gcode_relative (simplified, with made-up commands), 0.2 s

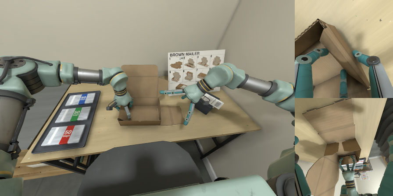R 423 -203 123, 12 58 -80, -66 65 38, 142, tips 0 -108 127, 94 54 130, -92 53 133. L 484 71 41, 0 0 -100, 18 98 0, 67, tips 0 33 151, 43 -27 146, -35 -22 144. Base. Camera 105 -12 524, 69 -9 -72, -13 -99 0

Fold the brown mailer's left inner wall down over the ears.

T1 G91 G1 X2.0 Y0.2 Z-3.2 A3.1 B-2.4 C2.8 S142.1
T2 G91 G1 X0.0 Y0.0 Z0.0 A0.0 B0.0 C0.0 S52.3
